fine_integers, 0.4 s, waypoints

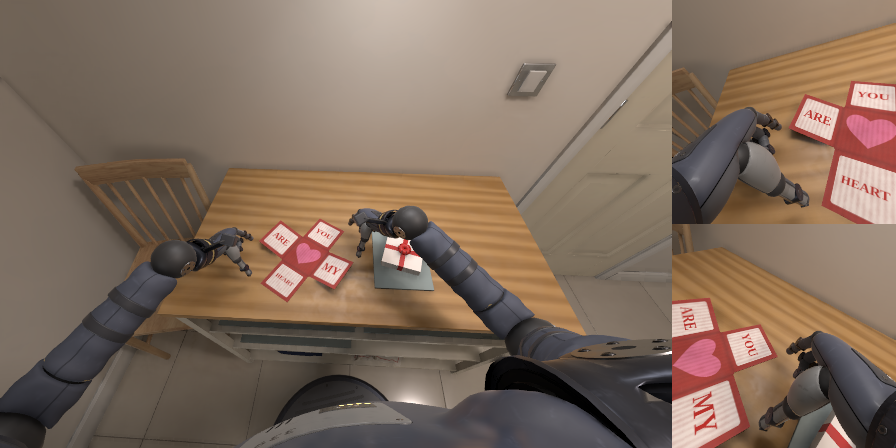R 516 -151 55, 1 36 -93, 100 -3 0, 66, tips 15 -8 124, 15 102 124, 6 43 74, -10 40 66, -21 39 59. L 519 149 55, -1 -37 -93, -100 4 -1, 66, tips 15 9 124, 15 -102 124, 7 -43 74, -10 -40 66, -21 -39 59. Base. Head -12 52. Camera 124 -15 637, 61 -12 -78, -20 -98 0
51646,-15114,5473,-20504,-19919,-3813,6626,1475,-849,12411,1488,10220,12442,637,4334,7428,-966,4009,6593,-2125,3868,5916,51928,14947,5489,19794,-20527,3825,6633,1490,860,12402,1489,-10228,12446,653,-4318,7420,-1017,-3988,6634,-2110,-3929,5933,0,0,0,-2008,9020

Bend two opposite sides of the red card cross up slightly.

56434,-12580,4937,-15594,-23740,-2776,6668,1478,-856,12442,1483,10215,12443,639,4335,7439,-978,4017,6542,-2102,3872,5922,47047,12401,4900,24302,-16096,4181,6668,1494,872,12451,1484,-10232,12443,654,-4318,7430,-1023,-3978,6628,-2074,-3942,5889,-1,0,-1,-2002,9018
